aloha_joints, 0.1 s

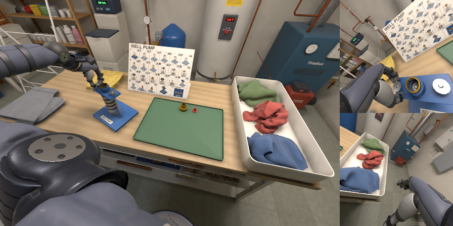R joints -21 123 22 116 89 -47 49, 516 -325 274, 0 0 -100, 100 0 0, 96, tips 15 -12 123, 21 106 124, 4 106 125, -13 107 122, -28 104 102. L joints 55 116 -68 100 89 -43 22, 355 663 198, 0 1 -100, -87 -49 0, 33, tips 16 -23 124, 24 -70 125, 6 -71 125, -10 -40 63, -22 -40 55. Torso joints 714. Base. Head 36 47. Camera 114 47 586, 55 40 -73, 59 -81 0
[0.961, 2.028, -1.189, 1.751, 1.557, -0.743, 0.384, 0.34, 0.016, -0.023, 0.124, 0.024, -0.070, 0.125, 0.006, -0.071, 0.125, -0.010, -0.040, 0.063, -0.022, -0.040, 0.055, -0.365, 2.149, 0.377, 2.028, 1.552, -0.812, 0.859, 1.00, 0.015, -0.012, 0.123, 0.021, 0.106, 0.124, 0.004, 0.106, 0.125, -0.013, 0.107, 0.122, -0.028, 0.104, 0.102, 0.714, 0.000, 0.000, 0.000, 0.627, 0.822]

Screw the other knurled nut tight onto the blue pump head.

[0.902, 2.009, -1.119, 1.825, 1.274, -0.893, 0.923, 0.34, 0.015, -0.022, 0.124, 0.024, -0.071, 0.125, 0.006, -0.071, 0.125, -0.010, -0.040, 0.064, -0.022, -0.040, 0.058, -0.364, 2.150, 0.378, 2.027, 1.556, -0.813, 0.857, 1.00, 0.015, -0.012, 0.123, 0.021, 0.106, 0.124, 0.004, 0.106, 0.125, -0.013, 0.107, 0.122, -0.028, 0.104, 0.102, 0.714, 0.000, 0.000, 0.000, 0.626, 0.822]
